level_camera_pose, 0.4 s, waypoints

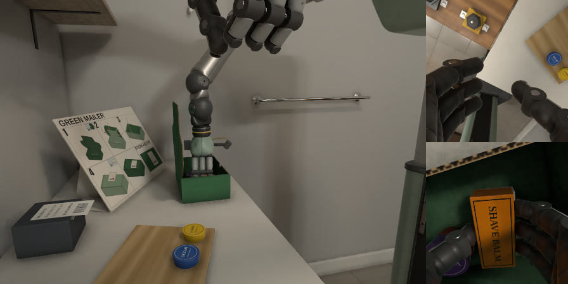R -38 308 829, 1 100 0, 2 0 -100, 31, tips 0 -26 144, 23 23 146, 0 23 146, -23 23 146. L 21 -43 244, -2 100 -4, -61 2 79, 29, tips 0 24 145, 23 -22 146, 0 -22 146, -23 -22 146. Base. Camera 355, 0 22 98, 100 2 0
R491577457501600500502500400031t500500500i500500500m500500500r500500500 L505489311498600496439502579029t500500500i500500500m500500500r500500500 B500500500

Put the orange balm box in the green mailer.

R490576457501600500502500400035t500498500i500502500m500502500r500502500 L504499303491600497407493536029
